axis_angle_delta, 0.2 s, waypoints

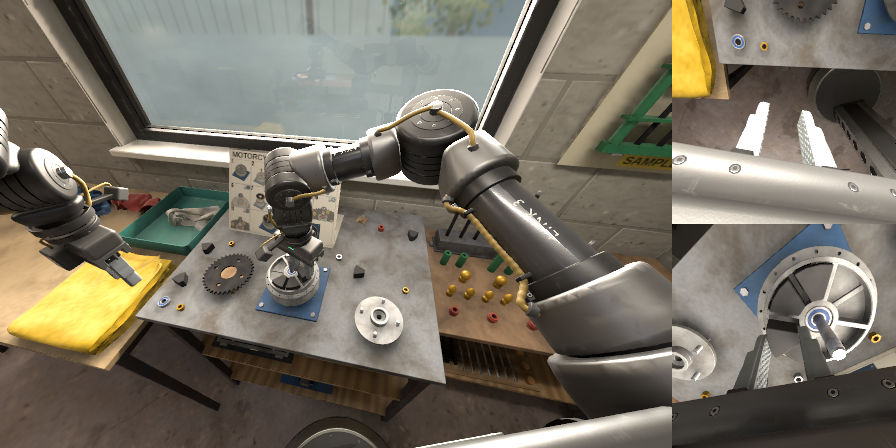R 492 33 128, 0 0 -100, 65 76 0, 32. L 430 361 250, 0 0 -100, -48 -88 0, 33. Base. Head -7 43. Camera 133 -10 614, 73 -9 -68, -12 -99 0

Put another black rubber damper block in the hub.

right position: 0.0 0.0 -1.1; gripper: 0.0
left position: 0.0 0.0 0.0
base: 0.0 0.0 0.0
